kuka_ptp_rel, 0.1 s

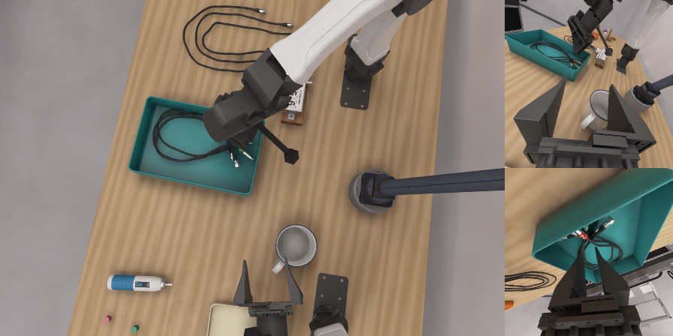R joints 43 5 114 40 105 57, 323 -62 864, 43 6 -90, 24 95 18, 22. L joints -26 3 151 80 17 43, 224 189 946, 22 -96 -17, -96 -24 14, 75. Camera 256 123 1628, 3 -16 -99, -99 -16 -1

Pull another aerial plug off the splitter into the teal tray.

R: PTP_REL {A1 -0.35, A2 -4.57, A3 1.62, A4 1.20, A5 1.01, A6 -1.55}
R: GRIP(21.8)
